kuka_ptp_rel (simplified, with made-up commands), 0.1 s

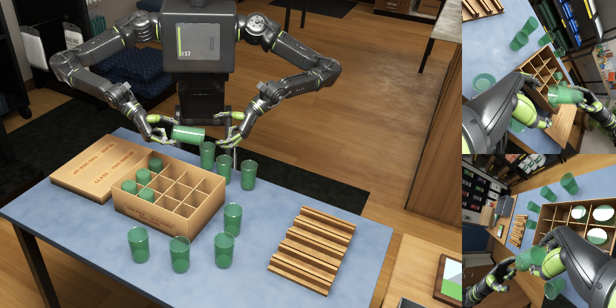R joints 63 55 -74 110 -95 29 -83, 504 -68 246, -7 98 -20, 84 -5 -54, 27, tips 15 18 124, 14 75 125, 7 45 63, -10 42 57, -22 41 51. L joints 50 59 -60 118 78 -38 104, 464 72 232, -6 -97 -25, -80 -11 60, 77, tips 15 -1 124, 24 -93 125, 6 -93 125, -10 -40 64, -21 -39 59. Torso joints 466. Base. Camera 1606 72 981, -80 3 -60, 2 100 3

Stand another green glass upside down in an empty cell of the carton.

R: PTP_REL {A1 2.94, A2 -2.62, A3 -0.47, A4 -3.80, A5 -0.59, A6 4.54, A7 -5.23}
R: GRIP(12.3)
R: SET_ring({ring_x -0.9, ring_y 1.4, ring_z -1.1})
L: PTP_REL {A1 2.23, A2 -1.05, A3 -1.45, A4 0.56, A5 -3.39, A6 -5.30, A7 -0.12}
L: GRIP(76.2)
